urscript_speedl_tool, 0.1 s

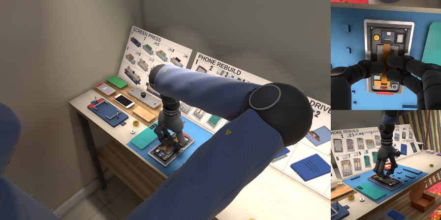R 11 821 724, 0 100 0, -73 0 69, 1, tips 0 -13 158, 15 11 159, -15 11 159. Camera 860, -1 66 75, 100 1 0

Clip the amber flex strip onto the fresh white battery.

speedl(in_tool([-0.001, 0.000, 0.051, 0.00, 0.00, -0.09]), a=5)
rq_move(254)
set_thumb([0.000, 0.000, 0.000])
set_index([0.000, 0.000, 0.000])
set_middle([0.000, 0.000, 0.000])
